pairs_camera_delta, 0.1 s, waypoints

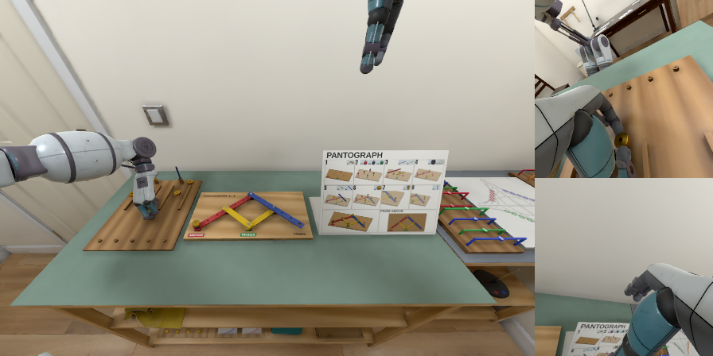R 208 -242 362, 0 78 63, 45 -56 69, 119, tips 21 -14 152, 30 130 154, 6 130 155. L -454 139 720, 2 77 63, -35 -59 73, 9, tips 24 -36 133, 26 -78 134, 8 -54 86. Base. Camera 570, 0 -77 -63

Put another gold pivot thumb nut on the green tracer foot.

R: position x=+0 y=+0 z=+0 rotation rx=+0.1 ry=-0.4 rz=-0.3 thumb thumb_x=+0 thumb_y=+0 thumb_z=+0 index index_x=+0 index_y=+0 index_z=+0 middle middle_x=+0 middle_y=+0 middle_z=+0 | L: position x=+0 y=-1 z=+0 rotation rx=+0.2 ry=+0.0 rz=+0.0 grip=-2 thumb thumb_x=+0 thumb_y=-2 thumb_z=-1 index index_x=+0 index_y=+3 index_z=-1 middle middle_x=+1 middle_y=+0 middle_z=-4 | base forward=+0 left=+0 turn_left=+0.0
